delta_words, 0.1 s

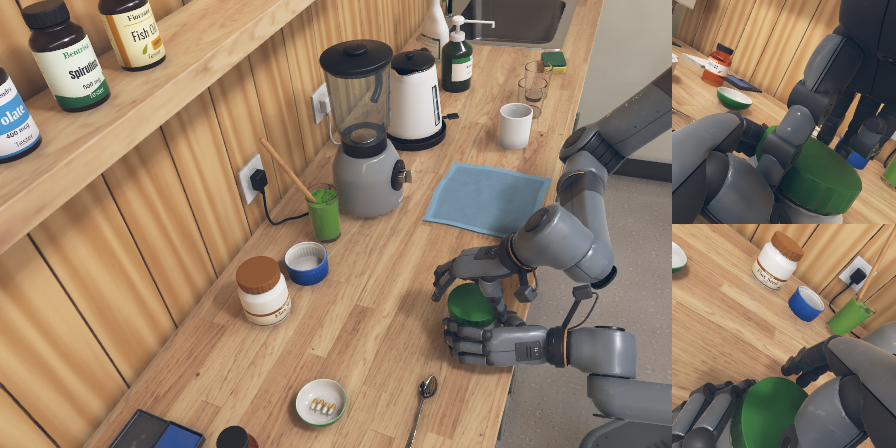R 149 731 611, -2 100 1, -83 -2 56, 96, tips 17 -10 123, 29 105 123, 6 106 125, -13 40 67. L 152 772 607, -47 38 79, 88 15 45, 87, tips 20 10 123, 28 -93 125, 6 -93 126, -17 -91 121. Camera 1721, -7 65 76, 99 11 0

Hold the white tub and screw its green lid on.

R right 2 down 2 near 3 ccw 11 tipright 1 close 1t498479490i500500500m500500500r500500500 L left 3 down 1 away 3 tipaway 0 close 15t500457503i498524499m500527495r500507500
